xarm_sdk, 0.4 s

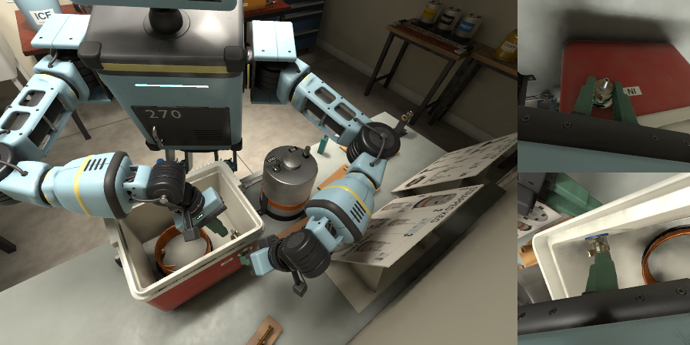R 400 115 947, 7 49 -87, 43 -80 -42, 0. L 453 184 899, -30 -50 -81, 48 -81 33, 25. Base. Camera 709 156 1542, -64 8 -76, 6 100 6
right.set_servo_cartesian([399.8, 114.9, 946.6, -154.4, -15.3, 21.2])
right.set_gripper_position(0)
left.set_servo_cartesian([452.8, 184.4, 898.8, 158.0, 28.7, 19.5])
left.set_gripper_position(193)
base.move(0.0, 0.0, 0.0)

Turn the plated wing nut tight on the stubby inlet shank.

right.set_servo_cartesian([379.9, 149.4, 957.5, -154.5, -15.3, 21.1])
left.set_servo_cartesian([451.7, 183.0, 898.6, 157.8, 28.9, 19.3])
left.set_gripper_position(0)
base.move(0.0, -0.1, 0.0)
